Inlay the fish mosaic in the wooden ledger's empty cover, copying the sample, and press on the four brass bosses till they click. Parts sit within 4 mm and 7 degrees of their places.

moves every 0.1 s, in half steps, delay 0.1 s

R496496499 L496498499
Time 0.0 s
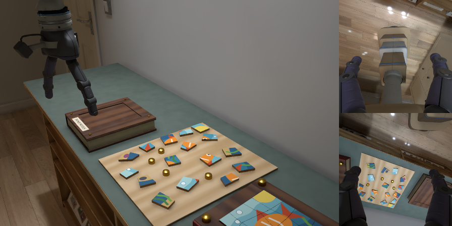C526 R447561402500600500421500561126t500426646i500574647e431469354 L355551444500600500579500439126t500575646i500426647e311470474

B500498503
B499493510
B497487520
B496480530
B495474539
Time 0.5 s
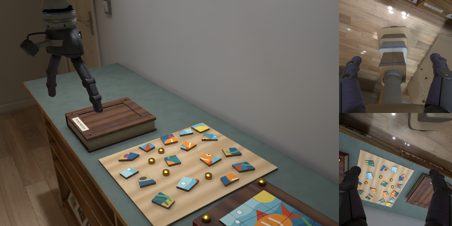C526 R449561406500600500418500557126t500426646i500574647e437469357 L355551443500600500582500443126t500575646i500426647e311470469

B495468549
B494463557
B493458563
B493454569
B493451573
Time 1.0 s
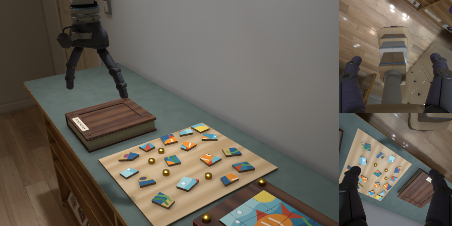C526 R459561423500600500407500537126t500426646i500574647e457469372 L359551438500600500593500463126t500575646i500426647e309470454

B493450575
B493447580
B493448578
B493449577
B493450575
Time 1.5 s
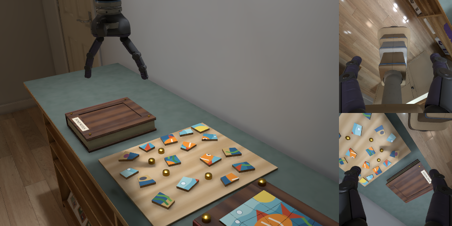C526 R465562448500600500400500508126t500426646i500574647e478469399 L365551433500600500600500492126t500575646i500426647e312470433

B493451573
B493455568
B493459562
B494463556
B495469547
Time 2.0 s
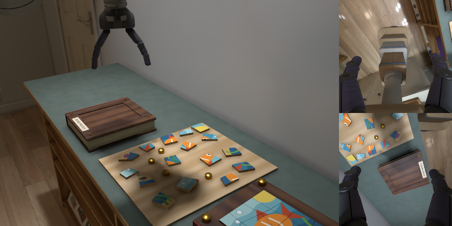C526 R464561469500600500402500483126t500426646i500574647e488469426 L371551430500600500598500517126t500575646i500426647e320470417

B496474539
L496498497 B497480530
B497486520
B498493510
hold
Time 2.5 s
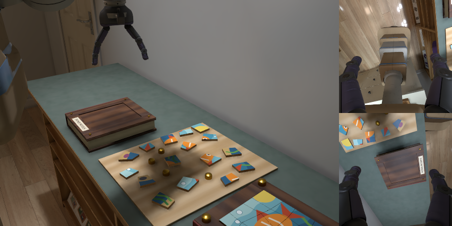C526 R463561478500600500404500473126t500426646i500574647e491469436 L374551429500600500596500527126t500575646i500426647e323470412

R496496497
hold
hold
hold
hold
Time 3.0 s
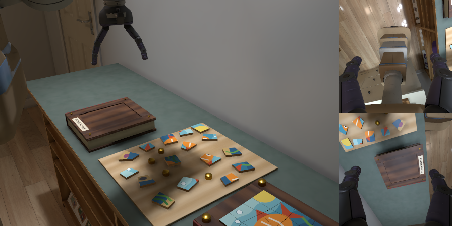C526 R462561478500600500404500473126t500426646i500574647e491469437 L374551429500600500596500527126t500575646i500426647e324470412

hold
hold
hold
hold
hold
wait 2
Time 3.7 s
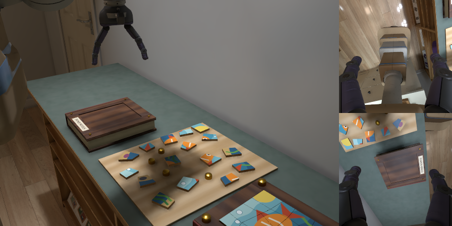C526 R462561478500600500404500473126t500426646i500574647e491469437 L374551429500600500596500527126t500575646i500426647e324470412

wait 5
R501498496
R507498495502498502500
R515500494504496503500
R523502493504494503500
R529504494507490505500
R531506494509488507500
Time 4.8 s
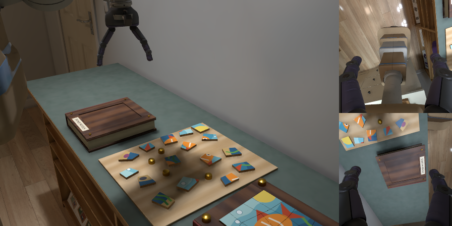C526 R467562477497600502405498469126t500426646i500574647e496470434 L374551429500600500596500527126t500575646i500426647e324470412

R536508495513486506500e548534468
R538510501517486506500
R541512509523484507500
R542512517531484504500
R541514523534484502500
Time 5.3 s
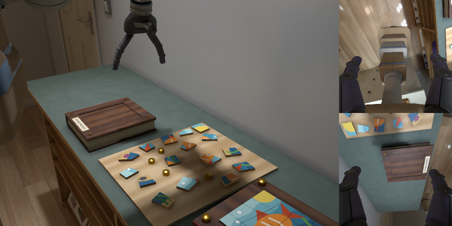C526 R479566480488597521411499454126t500426646i500574647e513483420 L374551429500600500596500527126t500575646i500426647e324470412

R538518527536484499500
R534522526538486497500
R525528525538486495500
R513536523535486491500e508612453
R497538523533488488500e493616461
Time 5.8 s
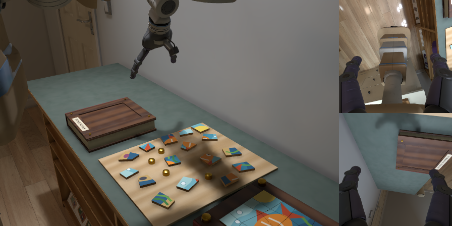C526 R487574489485586549419518444126t500426646i500574647e520510405 L374551429500600500596500527126t500575646i500426647e324470412

R479540523532488486500e474628469
R463538525528490486500e457628477
R449536527524492485500e438626490
R433530531520492485500e420620502
R418522533516494486500e403612513
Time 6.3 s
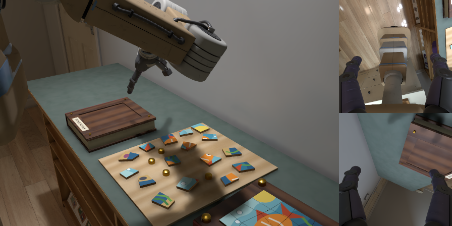C526 R478584496489574566428540443126t500426646i500574647e512537401 L374551429500600500596500527126t500575646i500426647e324470412

R408512534512494486500e394594520
R399504533508496487500e383580529
R404496537501504492500e378562538
R423492540492518499500e375538550
R453498540479538507500e381516562
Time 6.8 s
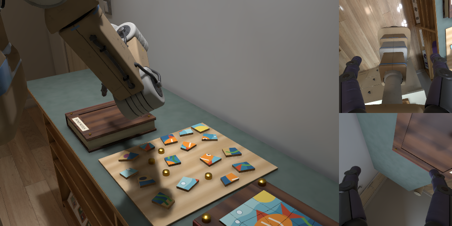C526 R453587507494571570434550444126t500426646i500574647e482561408 L374551429500600500596500527126t500575646i500426647e324470412

R484512530464558517500e398494568
R503524508455568524500e424476566
R506528485451570524500e447468559
R500524472452564522500
R489516463456554520500
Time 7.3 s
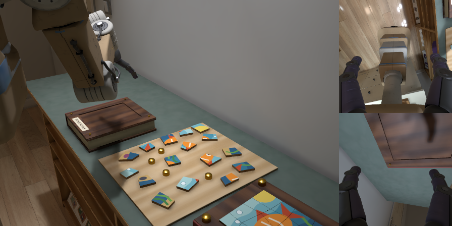C526 R450593510508593536405518475126t500426646i500574647e456560424 L374551429500600500596500527126t500575646i500426647e324470412

R481508462462544515500
R478504467468534514500
R478500473473524512500
R481496476481516507500
R488494485488510504500
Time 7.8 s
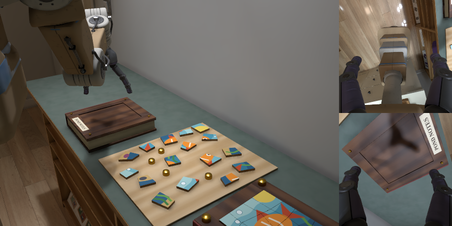C526 R444596501501600502400501507126t500426646i500574647e447553433 L374551429500600500596500527126t500575646i500426647e324470412

R495496493
R499496496
R499496496500500500500
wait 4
R499494494
hold
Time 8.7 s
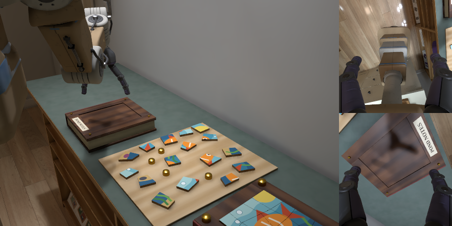C526 R443596500500600500400500509126t500426646i500574647e447552433 L374551429500600500596500527126t500575646i500426647e324470412

R498494496
hold
hold
R513498490500506500500t500508500i500492500
R530502482500512500500t500512500i500488500
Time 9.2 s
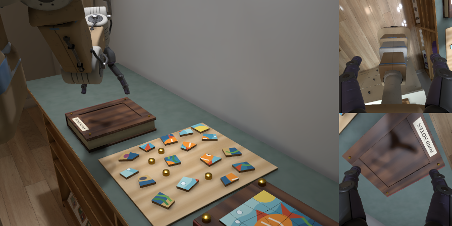C526 R443595500500600500400500509126t500426646i500574647e447552433 L374551429500600500596500527126t500575646i500426647e324470412

R549514474500518500500t500511500i500489500
R564528468500526500500t500508499i500490499
R574542464500532500500t500506500i500489500
R578552462500536500500t500505500i500489500
R583558459500538498500t500506500i500488500
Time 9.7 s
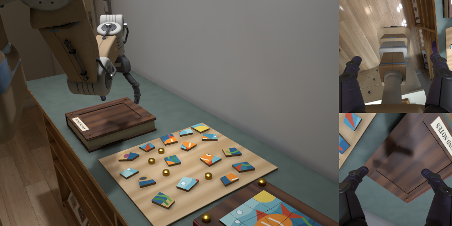C526 R460604492499600500405499532096t500442646i500555647e455559424 L374551429500600500596500527126t500575646i500426647e324470412

R585554459500538498500t500507500i500489497
R591538456500536498500t500508500i500489492
R595524454502536498500t500508500i500487485
R599514453502538498500t500508498i500489487
R599508453500538500500t500508494i500496493
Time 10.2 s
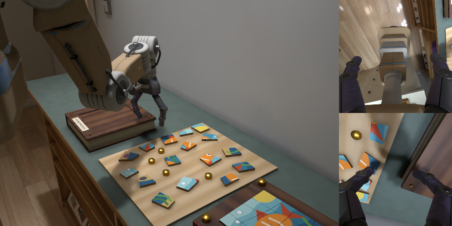C526 R486616481500600500423500563064t500453646i500534636e464563416 L374551429500600500596500527126t500575646i500426647e324470412

R599508453500536500500t500508491i500498497
R599512453500536498500t500510488
R599514453500538498500t500510493i500498499
R599516453500538498500t500508500i500489496
R599514453500536498500t500498501i500499500
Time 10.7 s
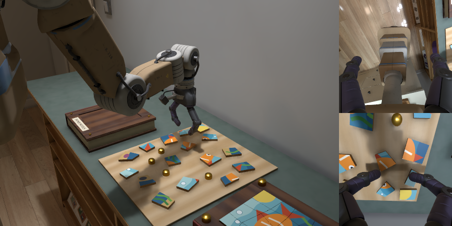C526 R514620468499600500450499587045t500468634i500530630e475562413 L374551429500600500596500527126t500575646i500426647e324470412

R599512453500538498500t500499496i500502501
R587510457500534498500t500499496
R576506462500528498500t500501497
R563500470500524498500t500501498
R544498478500518498500i500501500
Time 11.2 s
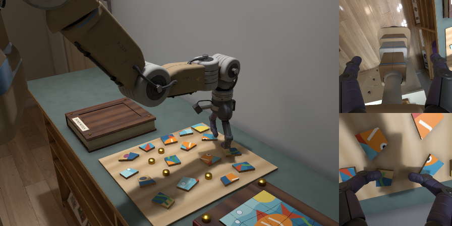C526 R539624457499600500479500598045t500468631i500530631e488555414 L374551429500600500596500527126t500575646i500426647e324470412

R524496485500510498500
R513494490500504498500
R503496494500502498500
R499496496
hold
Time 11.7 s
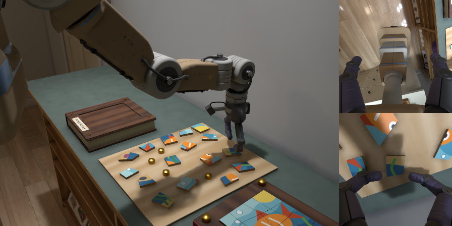C526 R544624455500600500487500599044t500469630i500530631e490553414 L374551429500600500596500527126t500575646i500426647e324470412

hold
hold
hold
R496496497
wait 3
R498498498
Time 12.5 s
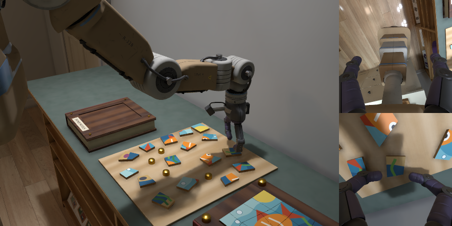C526 R544624455500600500487500599045t500469630i500530631e490553414 L374551429500600500596500527126t500575646i500426647e324470412

R498502498
R496504497
R496506497
R498508496
R498506496
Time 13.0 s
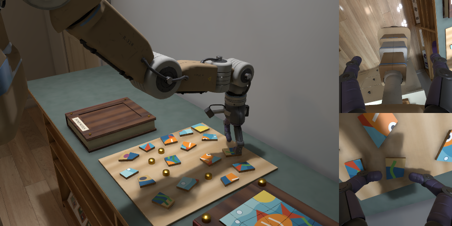C526 R544627455500600500487500599045t500469630i500530631e491552414 L374551429500600500596500527126t500575646i500426647e324470412

R498506496
R498506496
R498506496
R498506498
R498506498
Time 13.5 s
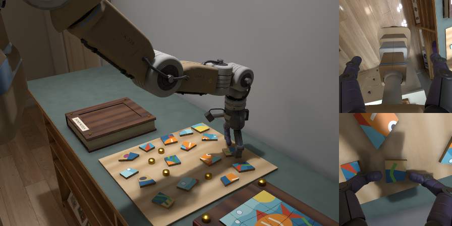C526 R544629455500600500487500599045t500469630i500530631e491552415 L374551429500600500596500527126t500575646i500426647e324470412

R498504496
R498502496
R498500496
R498500496
R498500496
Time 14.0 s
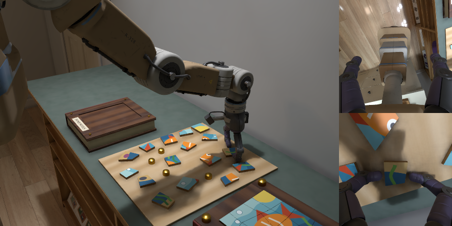C526 R544632455500600500487500599045t500469630i500530631e492551416 L374551429500600500596500527126t500575646i500426647e324470412

R498500496
R496502497
R498494496
R498494496
hold
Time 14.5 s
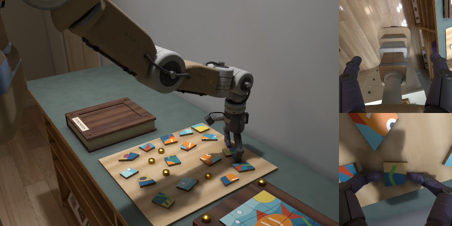C526 R544632455500600500487500599045t500469630i500530630e492550416 L374551429500600500596500527126t500575646i500426647e324470412

hold
hold
hold
R495492495
R493488493
R493488495
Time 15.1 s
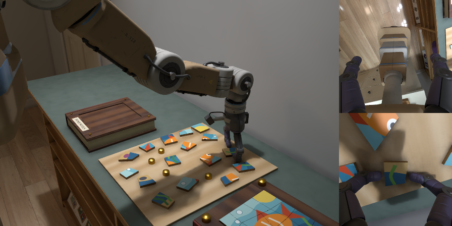C526 R544631455500600500487500599045t500469630i500531631e491551415 L374551429500600500596500527126t500575646i500426647e324470412

R496490497
hold
hold
Rt500507500i500494500
Ri500490500
Ri500495500
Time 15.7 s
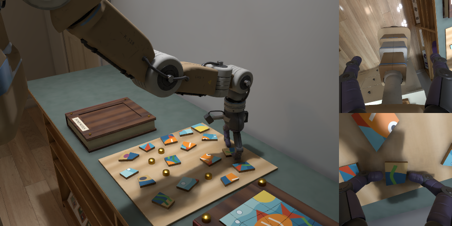C526 R543631455500600500487500599038t500473630i500528631e491552415 L374551429500600500596500527126t500575646i500426647e324470412

Rt500503500i500495500
Rt500497500i500499499
Rt500501499i500493497
Rt500503498i500491496
Rt500506498i500491497
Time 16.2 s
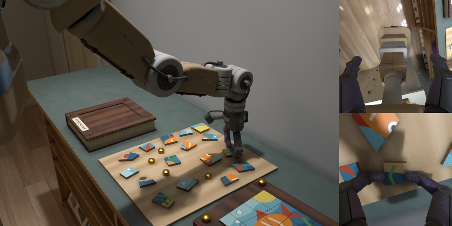C526 R543631455500600500487500599031t500474630i500522630e491552415 L374551429500600500596500527126t500575646i500426647e324470412

Rt500507498i500490497
R498492496t500508497i500489496
R498490496i500487495
R498484496t500509496i500486494
R498480496
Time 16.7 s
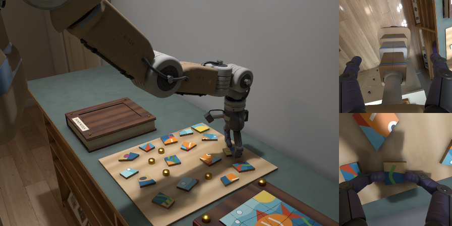C526 R544629455500600500487500599030t500475630i500522631e491552414 L374551429500600500596500527126t500575646i500426647e324470412

R498476496t500510496i500484493
R496476497i500485493
R498480496t500509496i500486493
R499486496i500487494
Rt500508496i500488494
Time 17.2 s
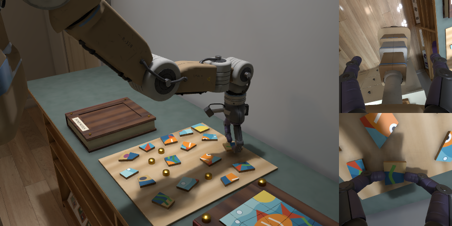C526 R543625455500600500487500599030t500475631i500522631e490554414 L374551429500600500596500527126t500575646i500426647e324470412

R498494498
Ri500489495
Rt500507497
R496496497500498500500
R486496500
R472494504500498500500
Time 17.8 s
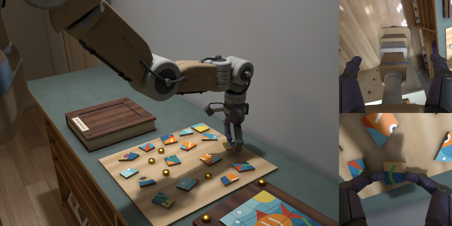C526 R543624455500600500486500599030t500475631i500522631e490554414 L374551429500600500596500527126t500575646i500426647e324470412

R455494508500496500500
R439494512500492500500
R427490515500492500500
R419488516500492500500
R414488519500490502500
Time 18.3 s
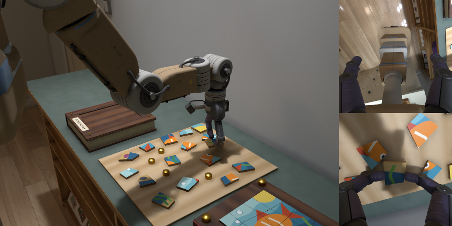C526 R526623459501600500480500598030t500475631i500522631e478562410 L374551429500600500596500527126t500575646i500426647e324470412

R414486519500490502500
R416484519500490500500
R418484519500490500500
R416484519500490502500
R416484519500490502500
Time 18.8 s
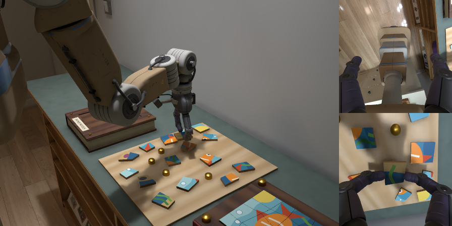C526 R502619465501600500470501595030t500475631i500522631e467567407 L374551429500600500596500527126t500575646i500426647e324470412

R418484519500492502500
R418486519500492502500
R416488519500490502500
R416490519500490502500
R414490519500490502500
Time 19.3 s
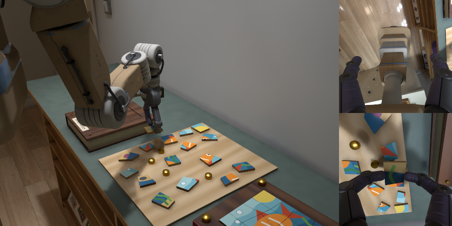C526 R479617471501600500462501592030t500475631i500522631e460568406 L374551429500600500596500527126t500575646i500426647e324470412

R414494519500490502500
R416496519500490500500
R416496519500490500500
R416496519500492502500
R416496519502492502500
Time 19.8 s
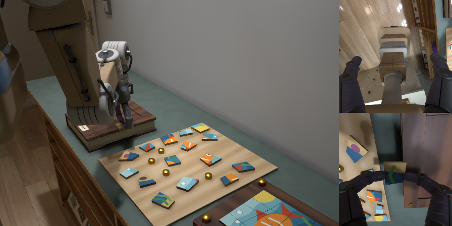C526 R458616477501600499454501589030t500475631i500522631e456567409 L374551429500600500596500527126t500575646i500426647e324470412

R424496518502490502500
R432496517500492502500
R445498511500494502500
R461496507
R478496503
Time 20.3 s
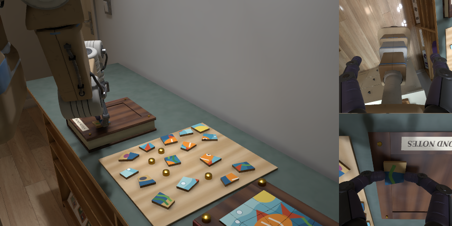C526 R440616481500600499448501585030t500475631i500522631e449565414 L374551429500600500596500527126t500575646i500426647e324470412

R488496500500498500500
hold
hold
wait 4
R500498498
hold
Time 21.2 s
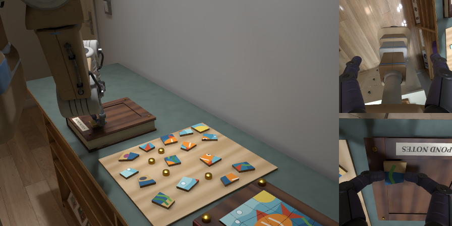C526 R438616482500600499447501585030t500475631i500522631e448565415 L374551429500600500596500527126t500575646i500426647e324470412

hold
hold
R500500500502500500500
R501504504
R500506502
R498506498
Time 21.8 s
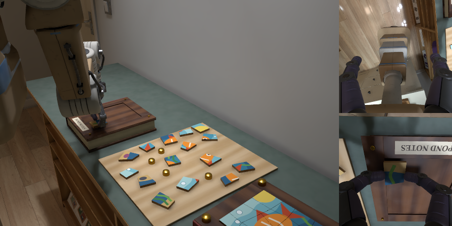C526 R438618483500600500447500585030t500475631i500522631e448565416 L374551429500600500596500527126t500575646i500426647e324470412

R498506496
R498504496502500500500
R499504496
R499502496
R497500494
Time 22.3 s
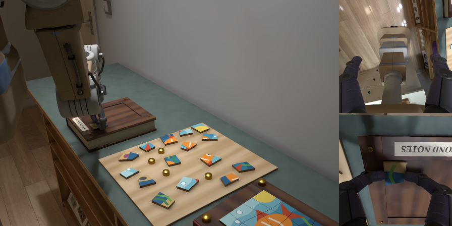C526 R438620483500600501447500585030t500475631i500522631e448565415 L374551429500600500596500527126t500575646i500426647e324470412

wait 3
Rt500503499i500494498
Rt500501500i500499500
Rt500498500i500502500
Rt500497500i500503500
Ri500504500
Rt500501500
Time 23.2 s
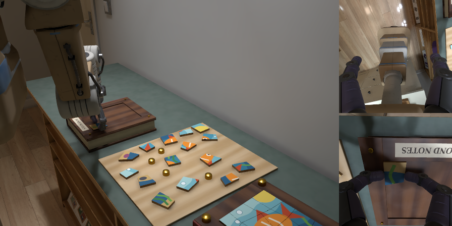C526 R438620482500600501447500585034t500472631i500523631e447565415 L374551429500600500596500527126t500575646i500426647e324470412

R500494498
R499490496t500502499
R505486495500504500500
R513486490500514500500
R526486485500528500500
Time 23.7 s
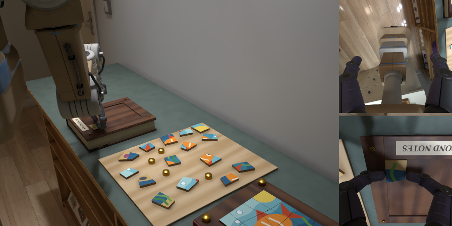C526 R439618482500600501452499587035t500474630i500526631e448565414 L374551429500600500596500527126t500575646i500426647e324470412

R542484480500540500500
R555488473500550500500
R567492469500560500500
R572496466498566500500
R576498466498568500500
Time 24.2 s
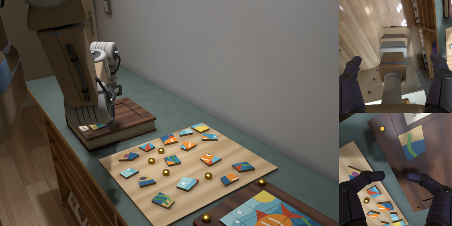C526 R453616476500600501493499600035t500474630i500526631e454568409 L374551429500600500596500527126t500575646i500426647e324470412

R576498464500568500500
R572496466500566498500
R572496466500566498500
R574498464500566500500
R574498464498566500500
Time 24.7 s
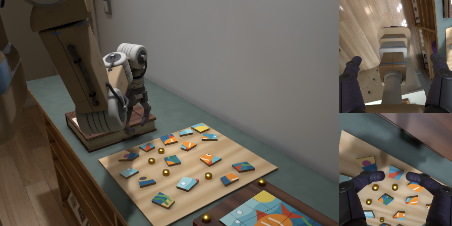C526 R476616466499600501560500580035t500474630i500526631e463569401 L374551429500600500596500527126t500575646i500426647e324470412

R574500466498568498500
R572502466500566498500e534494496
R572504466500566498500e530494498
R572508466498566498500
R574510466500568500500
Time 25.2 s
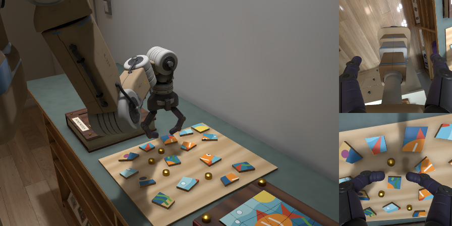C526 R497618457499600500596501528035t500474630i500526631e471568399 L374551429500600500596500527126t500575646i500426647e324470412

R574510466500566500500
R572512465498566498500
R572512466498566498500
R572512466500566498500
R570512467500566498500
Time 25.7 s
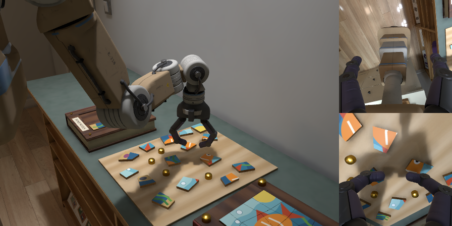C526 R518623448499600500593501464035t500474630i500526631e475565403 L374551429500600500596500527126t500575646i500426647e324470412

R572510466500566498500
R572508466498566498500
R573508468498564498500
R571506469500562498500
R563502470499556496500
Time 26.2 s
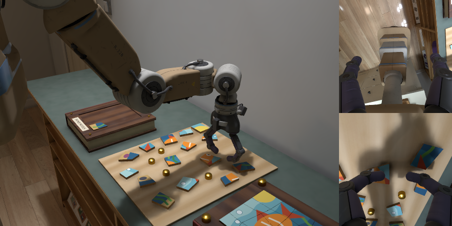C526 R536626441498600500559501419035t500474630i500526631e482560411 L374551429500600500596500527126t500575646i500426647e324470412

R551498475498548496500
R536496483498536498500
R525496489500522498500
R515496492500512498500
R505496493500506498500
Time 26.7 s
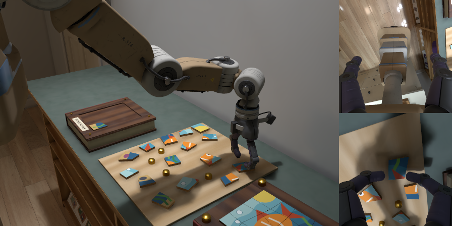C526 R548627436499600500526500404035t500474630i500526631e491551416 L374551429500600500596500527126t500575646i500426647e324470412

hold
hold
hold
R495502495
R493508493
R495510495
